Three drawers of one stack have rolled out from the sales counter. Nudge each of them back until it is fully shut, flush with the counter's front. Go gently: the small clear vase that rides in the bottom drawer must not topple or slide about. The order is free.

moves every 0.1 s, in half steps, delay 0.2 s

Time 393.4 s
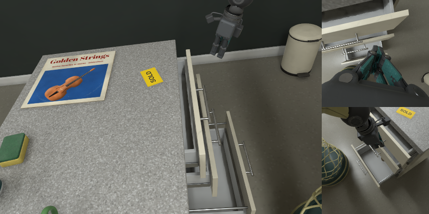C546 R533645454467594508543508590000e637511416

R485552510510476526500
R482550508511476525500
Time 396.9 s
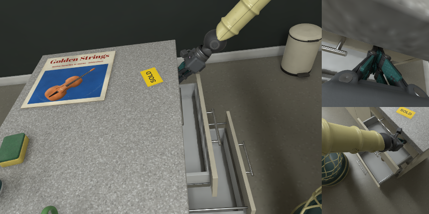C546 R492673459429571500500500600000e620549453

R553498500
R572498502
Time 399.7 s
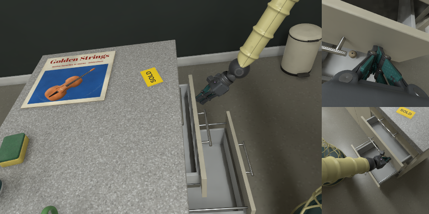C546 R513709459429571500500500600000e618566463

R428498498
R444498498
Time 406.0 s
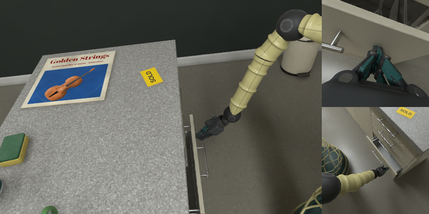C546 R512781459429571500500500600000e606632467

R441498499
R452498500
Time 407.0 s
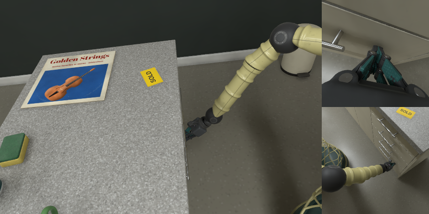C546 R492781459429571500500500600000e600639460

hold
R507494499
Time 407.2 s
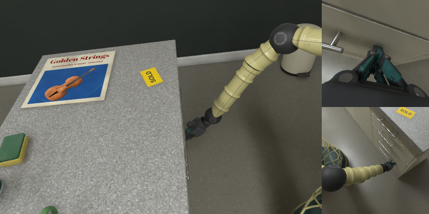C546 R492781459429571500500500600000e600639460

R522488498500500500540
R546478501500500500540
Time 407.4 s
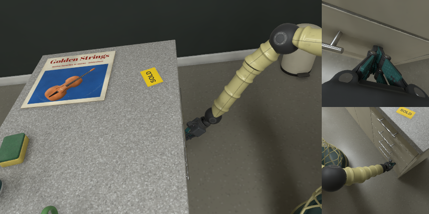C546 R492780459429571500500500600000e600638460

R568468502500500500540
R584462502500500500540
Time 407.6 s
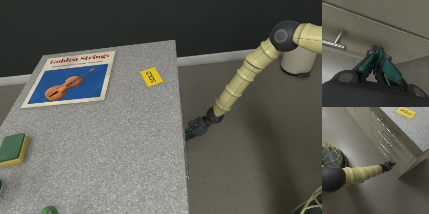C546 R497778459429571500501500600022e600634462

R591460501500500500540e536434539
R589460502500500500540e538440538
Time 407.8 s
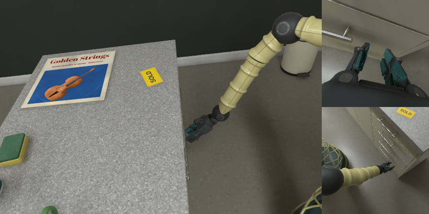C546 R506774459429570501501500600054e602626465

R579466503498500499534
R555474501
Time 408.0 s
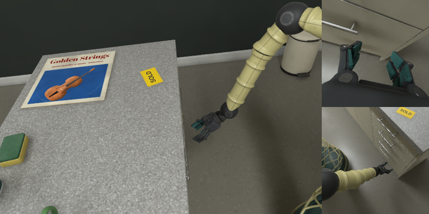C546 R516770459429570501501500600094e607619468

R535486499
R516494500
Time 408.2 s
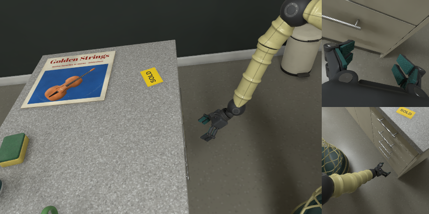C546 R522767459429570501501500600112e610615471

hold
R500500500
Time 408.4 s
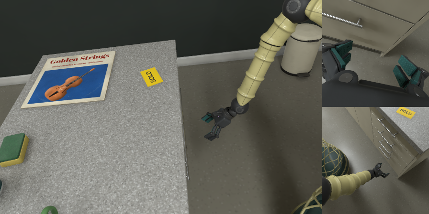C546 R524766459429571501501500600112e611614472

hold
hold
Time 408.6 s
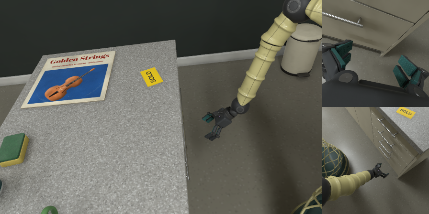C546 R524766459429571500501500600112e611614472

hold
hold
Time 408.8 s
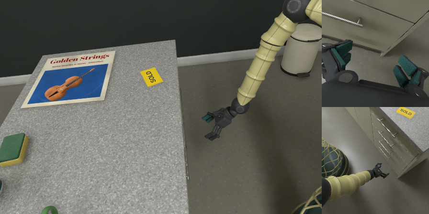C546 R524766459429571500501500600112e611614472

hold
hold
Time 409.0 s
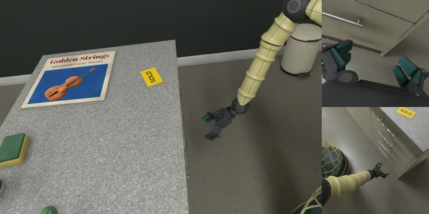C546 R524766459429571500501500600112e611614472

hold
hold
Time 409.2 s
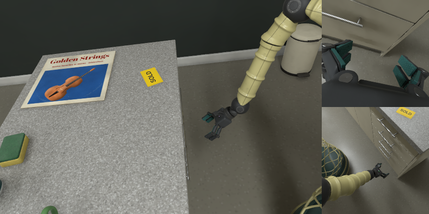C546 R524766459429571500501500600112e611614472

done
